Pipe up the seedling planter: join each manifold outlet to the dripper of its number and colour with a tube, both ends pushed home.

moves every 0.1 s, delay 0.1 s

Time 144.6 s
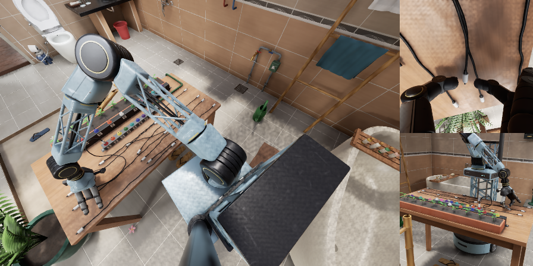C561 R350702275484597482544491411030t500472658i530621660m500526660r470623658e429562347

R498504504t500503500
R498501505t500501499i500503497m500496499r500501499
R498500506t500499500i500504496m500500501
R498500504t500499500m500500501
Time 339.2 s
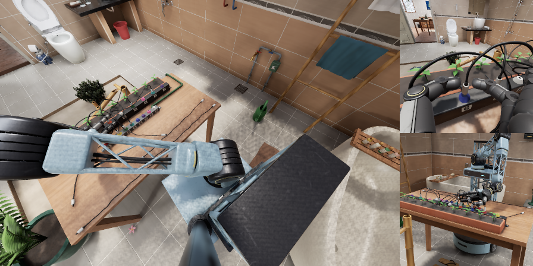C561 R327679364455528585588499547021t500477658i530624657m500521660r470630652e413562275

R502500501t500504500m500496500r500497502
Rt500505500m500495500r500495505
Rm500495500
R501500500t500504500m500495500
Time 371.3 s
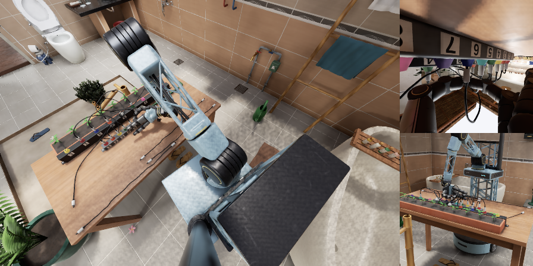C561 R386687388403523499501500400009t500482659i530624657m500514661r470622659e444559363

R501501500t500512491i500493506m500479486r500497502
R501503500t500517488i500493506m500473480r500493505
R502506500t500517488i500492506m500473480r500492506
R502510499t500520488i500492506m500470479r500495504
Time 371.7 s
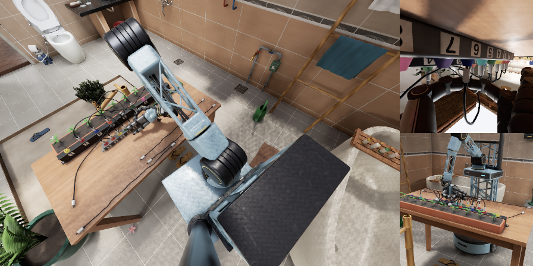C561 R386687388403522499501500400002t500485656i530618662m500510657r470614666e444559363

R502513500t500522487i500492506m500468476r500498501
R502517500i500492505
R502521499i500492505r500499500
R503524499i500492505r500495503
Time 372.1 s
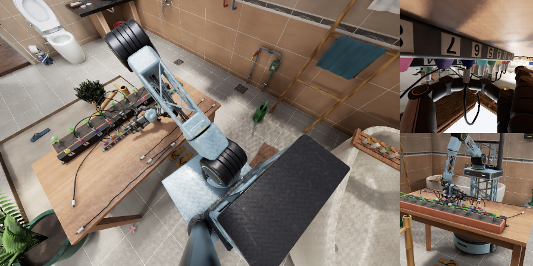C561 R386687389402522499502501400002t500486655i530609669m500510657r470609669e443560364

R503528499i500492505m500467476r500493504
R503529499
R498502502500500500500r500495503
Rr500496502
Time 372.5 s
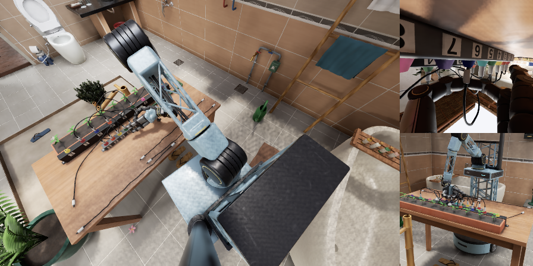C561 R385687389403523499502502400002t500485655i530600674m500511657r470602673e442560364

hold
Rt500520487
Rr500498501
Rr500498501
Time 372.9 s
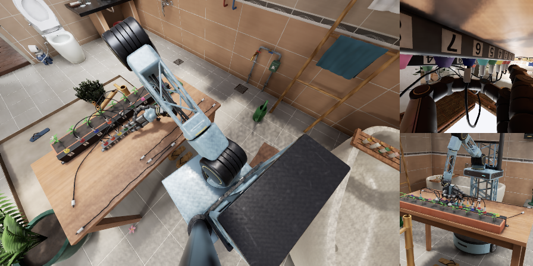C561 R385686389403523499502502400000t500488655i530600675m500509656r470599675e444558362

R501504501
R501503501
R501502500
R501501500
R501500500500500500500
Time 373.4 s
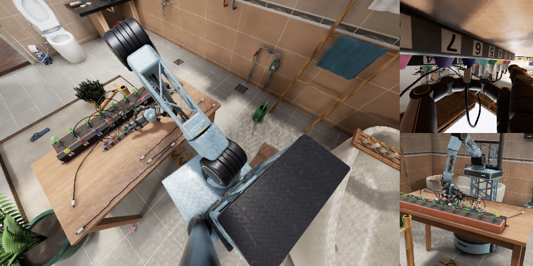C561 R385686389403523499502502400000t500488655i530600675m500509657r470597676e444559362

hold
R501500501m500468476r500499500
R501500502
Rr500499500
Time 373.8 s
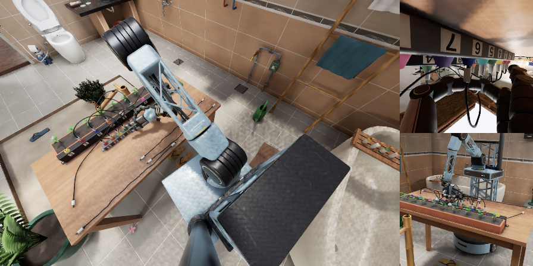C561 R385686389403523499502501400000t500488655i530600675m500509657r470597676e444558362

R502500500r500498500
R502503500
R502507501
R502511501
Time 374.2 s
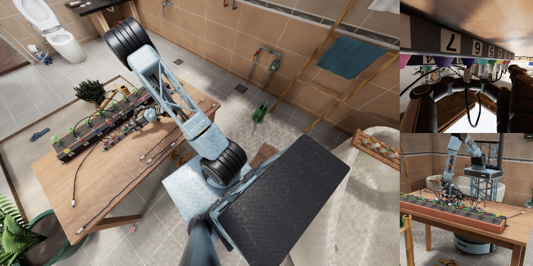C561 R385686389403522499502502400000t500488655i530600675m500509657r470594676e444559362

R502514501
R502518500
R502522500
R502526501
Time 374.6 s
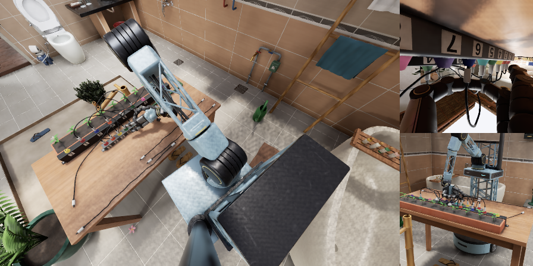C561 R385687389402522499502502400000t500488655i530600675m500509656r470594676e443560363

R502527501
R498502502500500500500
R498503502
hold
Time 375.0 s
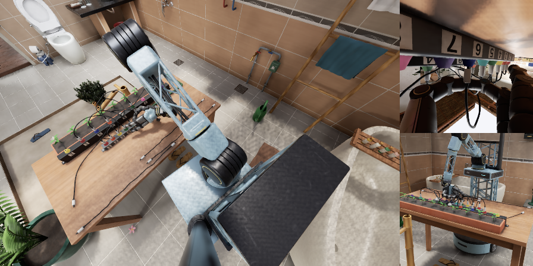C561 R385687389403524499502502400000t500488655i530600675m500509656r470594676e443558362

Rt500519488m500468477
R501504501500500501500
R501503501
hold
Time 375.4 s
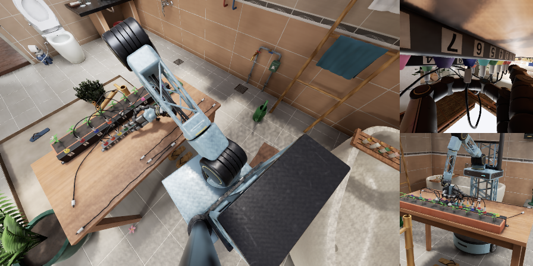C561 R384686389403523499502502400000t500488654i530600675m500509656r470594676e444559362

R501501501
hold
R500500501t500518488i500500499m500469477r500501500
R500500502t500511494i500507495m500478487r500509496
R500499503t500498500i500515491m500498498r500522488
R500499503t500489503i500520487m500511503r500522487
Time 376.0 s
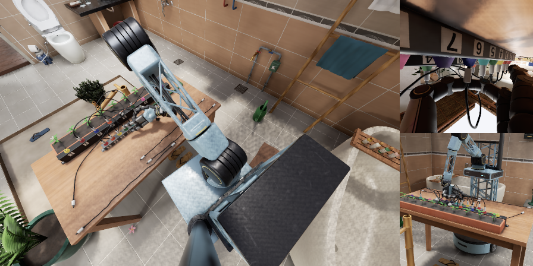C561 R384686389403523499502502400000t500488655i530600674m500509656r470596675e444559362

Rt500489503i500517488m500513503r500516489
R501501501t500489503i500510492m500514504r500513490
R503501499499500500500t500495501i500507494m500508502
R505501498m500501500
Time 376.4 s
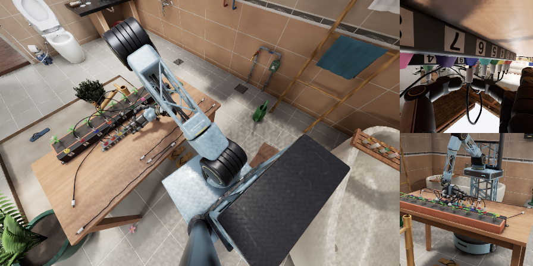C561 R385686390403523499502502400019t500478658i530621660m500520660r470619662e444559362

R505501497m500498500
R503501498
Rt500501500
hold
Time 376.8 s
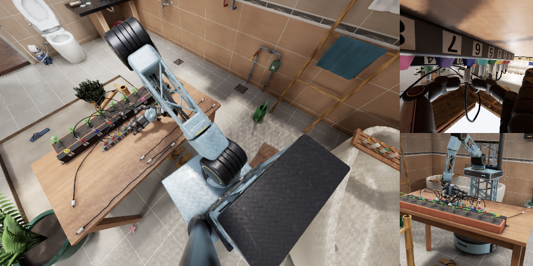C561 R386687389403523499502501400022t500476658i530624657m500522660r470625657e445559363

hold
R501501500t500502500m500498500
R501502500t500504500m500495500
Rt500504500m500495500
Rt500504500m500495500
Rt500503500m500495500
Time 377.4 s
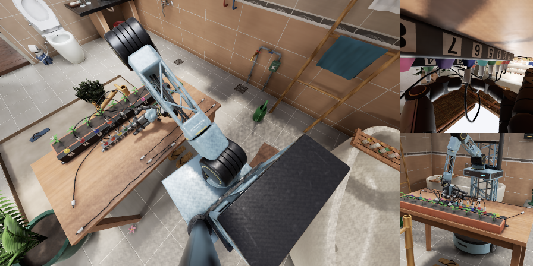C561 R386687389403523498502501400015t500480658i530624657m500517660r470625657e445559363

Rt500503500m500498499
Rt500504500m500500499
Rt500502498m500493496r500499501
R501500499t500509494i500497503m500480489r500496503
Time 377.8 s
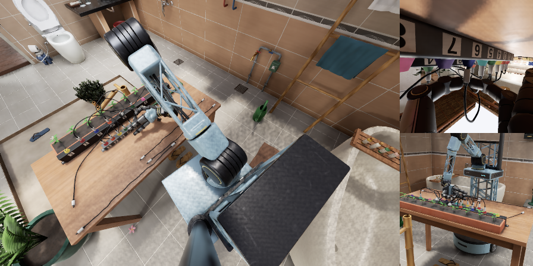C561 R386687389403523498502501400010t500482658i530624657m500516660r470625657e445559363

Rt500516489i500493506m500470480r500493506
R501503499t500519487i500492507m500468476r500492507
R501507499t500521486i500492506m500467475r500492506
R502512500t500521487i500492506m500468476r500492506
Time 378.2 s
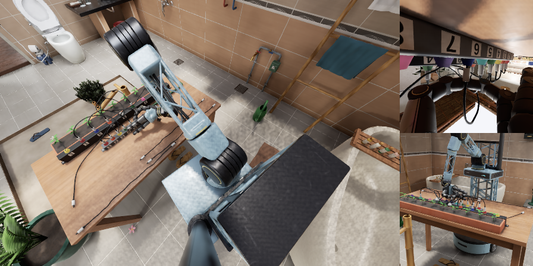C561 R386687388403522498502501400000t500485655i530619662m500509657r470619662e444559363

R502516501i500492506r500492506
R502519501i500492505r500492505
R502523500i500493505r500492505
R502527500i500496502r500496502
